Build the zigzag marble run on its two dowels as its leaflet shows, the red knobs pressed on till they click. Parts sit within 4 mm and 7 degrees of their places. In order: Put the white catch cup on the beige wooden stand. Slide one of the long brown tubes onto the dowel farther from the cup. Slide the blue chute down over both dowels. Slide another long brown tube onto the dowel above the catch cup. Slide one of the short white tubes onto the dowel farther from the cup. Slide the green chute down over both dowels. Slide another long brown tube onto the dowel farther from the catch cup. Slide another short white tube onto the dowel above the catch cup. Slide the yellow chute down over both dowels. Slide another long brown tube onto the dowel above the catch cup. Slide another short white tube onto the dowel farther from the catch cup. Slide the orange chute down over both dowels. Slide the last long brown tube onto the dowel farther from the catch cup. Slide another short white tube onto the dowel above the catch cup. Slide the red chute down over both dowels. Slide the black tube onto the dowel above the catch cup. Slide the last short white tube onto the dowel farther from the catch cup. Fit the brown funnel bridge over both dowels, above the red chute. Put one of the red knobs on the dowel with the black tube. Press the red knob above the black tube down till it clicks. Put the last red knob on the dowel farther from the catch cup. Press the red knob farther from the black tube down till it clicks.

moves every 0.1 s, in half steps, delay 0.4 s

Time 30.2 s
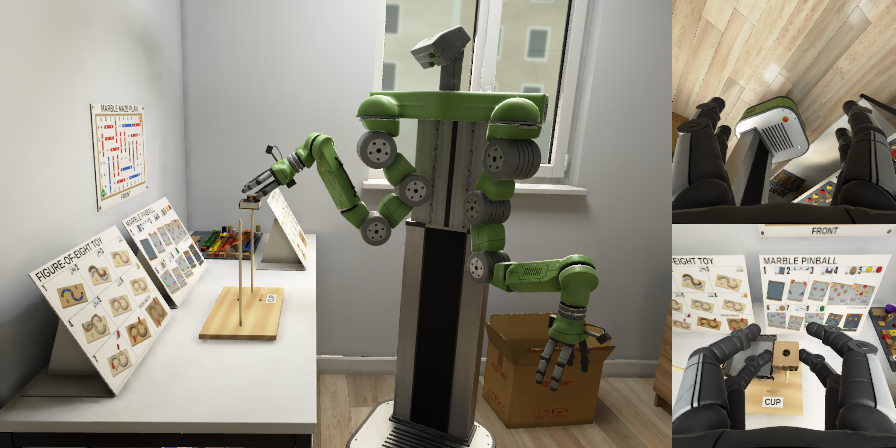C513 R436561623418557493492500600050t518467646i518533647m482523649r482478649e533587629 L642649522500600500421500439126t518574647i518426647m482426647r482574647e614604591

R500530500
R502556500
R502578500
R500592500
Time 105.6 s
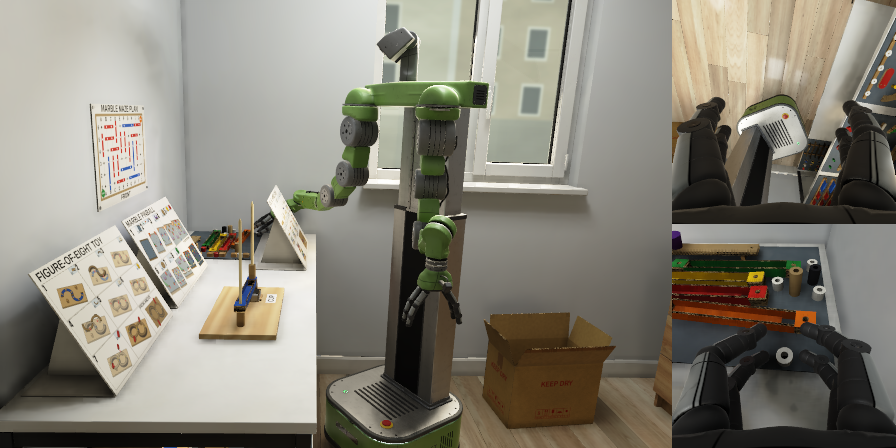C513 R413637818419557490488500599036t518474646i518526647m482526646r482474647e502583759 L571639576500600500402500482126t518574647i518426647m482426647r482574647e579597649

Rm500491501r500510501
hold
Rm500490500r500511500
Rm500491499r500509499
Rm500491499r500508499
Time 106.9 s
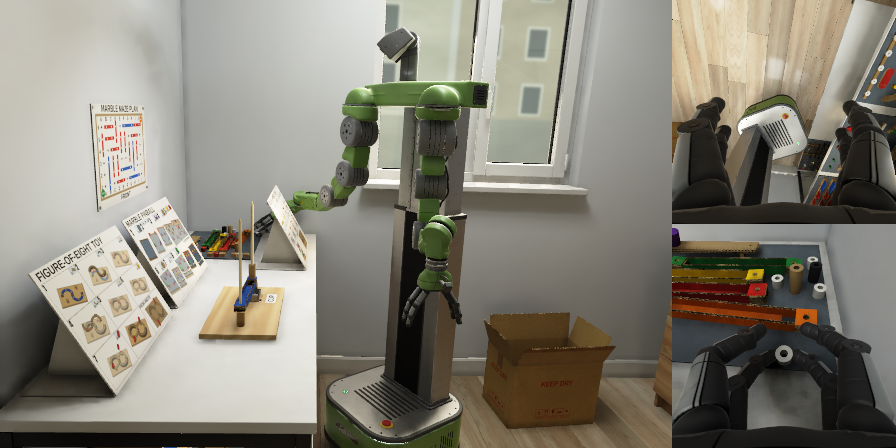C513 R413638818419557490488500599036t518474646i518526647m482516649r482483649e502584759 L572639576500600500402500482126t518574647i518426647m482426647r482574647e579597649

R467412488500492500500
R451400480500488500500
R443392472500484500500
R442392462500482500500
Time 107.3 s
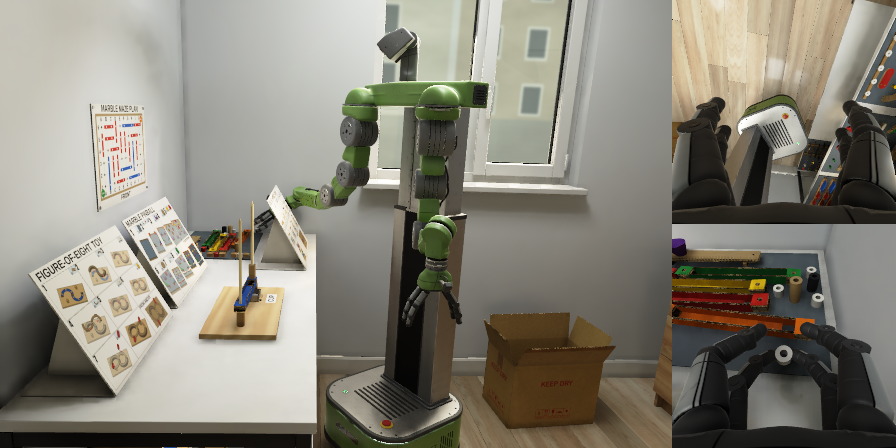C513 R412631818419557490488500599036t518474646i518526647m482516649r482483649e502583758 L571639576500600500402500482126t518574647i518426647m482426647r482574647e579597649

R446394450501482502500e465472507 Le500498500
R452398442501484502500e467474502
R457402432498484501500e473474494
R463408419498484501500e474476490
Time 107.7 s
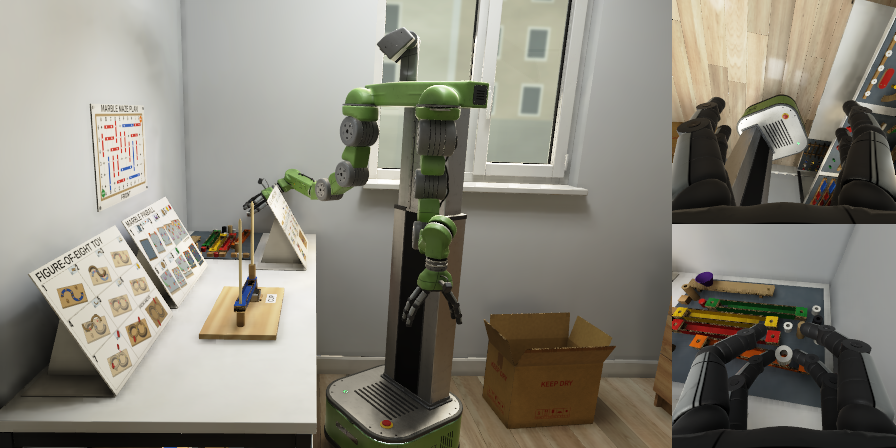C513 R401610813420558483479500598036t518474646i518526647m482516649r482483649e497577760 L571639576500600500402500482126t518574647i518426647m482426647r482574647e579597649

R470418409500484500500
R478426400500484500500
R486436393498484501500
R492444385498484501500
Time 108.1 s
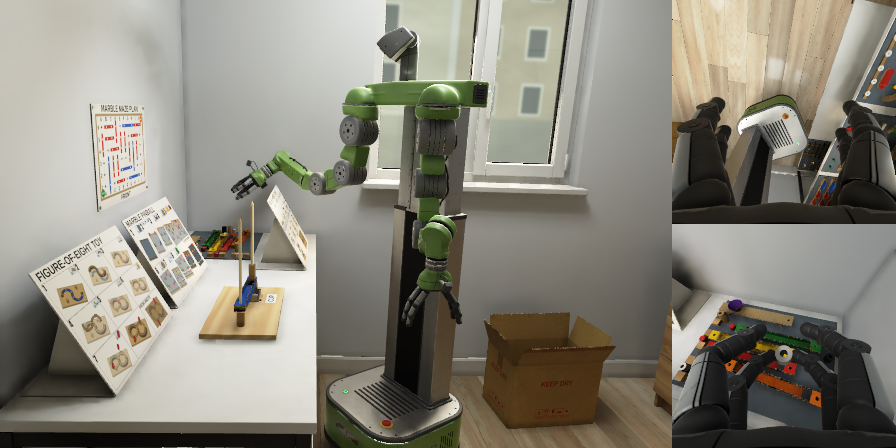C513 R391589800423558474468500595036t518474646i518526647m482516649r482483649e490571760 L571639576500600500402500482126t518574647i518426647m482426647r482574647e579596650

R497454381498486501500
R503460379500486500500
R508468375500486500500
R510472375498488501500
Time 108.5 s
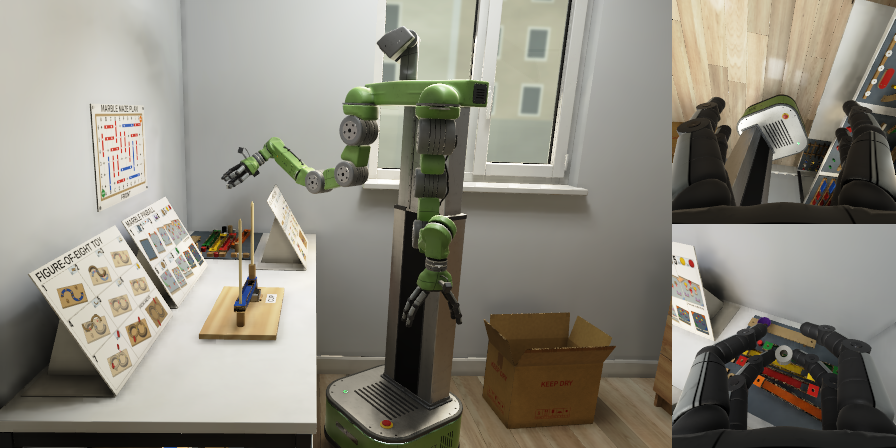C513 R387574778426558466458500591036t518474646i518526646m482516649r482483649e487569754 L571639576500600500402500482126t518574647i518426647m482426647r482574647e579596650

R514478376498488501500
R516482375498488501500
R518486374498488501500e515512455
R520488374500488500500e514512458
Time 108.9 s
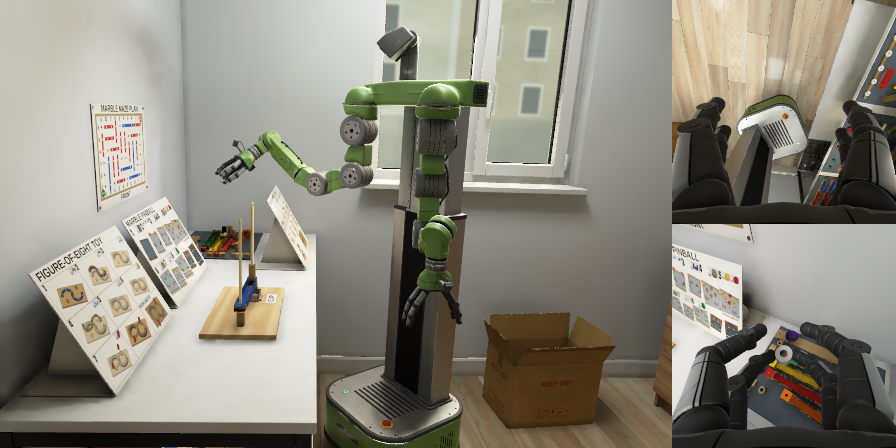C513 R387567752429558459450499587036t518474646i518526647m482516649r482483649e488569744 L571639576500600500402500482126t518574647i518426647m482426647r482574647e579596650

R523490375500488500500e514510460
R525490374498490501500e517508461
R527492376497490499500e515508462
R527494376497490499500e514508464
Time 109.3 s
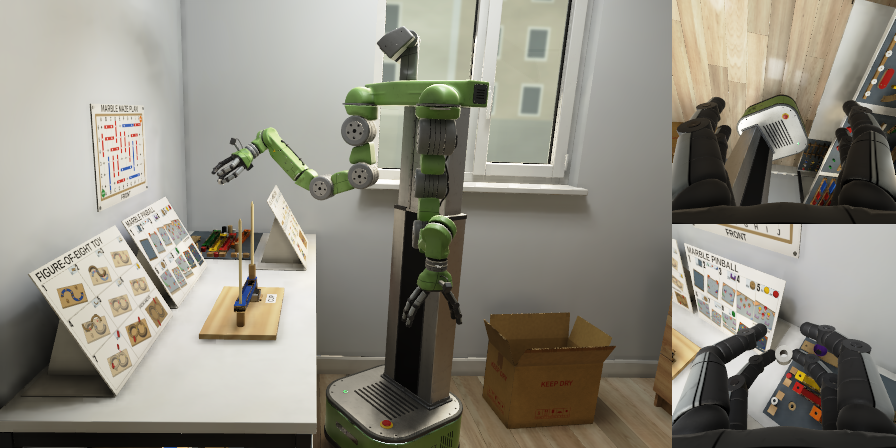C513 R390563725432557454443500583036t518474646i518526647m482516649r482483649e491572734 L571639576500600500402500482126t518574647i518426647m482426647r482574647e579596650

R528494378500490500500e512506465
R530496377500490500500e508506466
R531496376498492501500
R532498378498492501500
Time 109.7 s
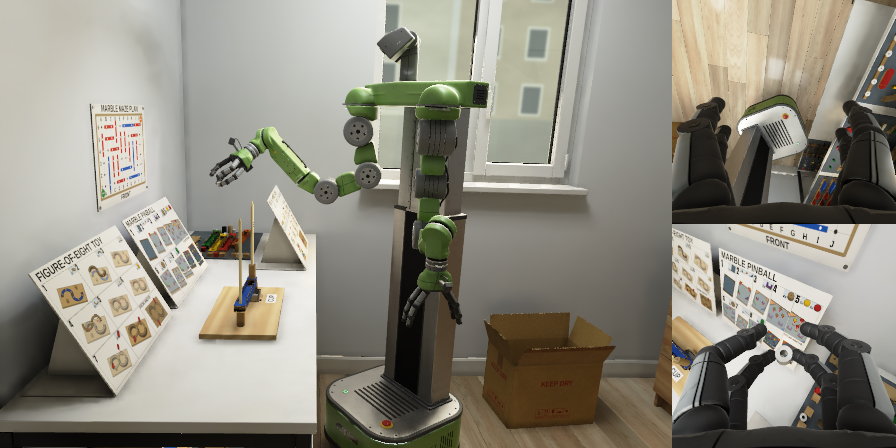C513 R395562698436558449438500579036t518474646i518526647m482516649r482483649e495574726 L571639575500600500402500482126t518574647i518426647m482426647r482574647e579597650

R532496378498492501500
R534496378500492500500
R535496380500492500500
R537498379498492501500
